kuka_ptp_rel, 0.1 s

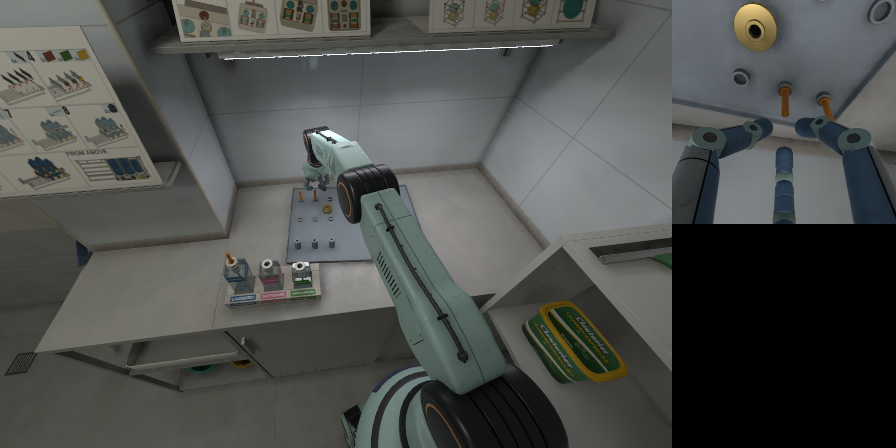R joints 1 69 34 0 52 -60, 783 -20 914, 33 -1 -94, 50 85 17, 26, tips 0 -21 146, 18 11 147, -18 11 147. Torso joints 312. Base. Camera 41 181 1561, 61 -24 -76, -37 -93 0

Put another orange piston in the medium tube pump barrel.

PTP_REL {A1 -0.03, A2 1.08, A3 -0.59, A4 -0.01, A5 -0.49, A6 0.03}
GRIP(25.6)
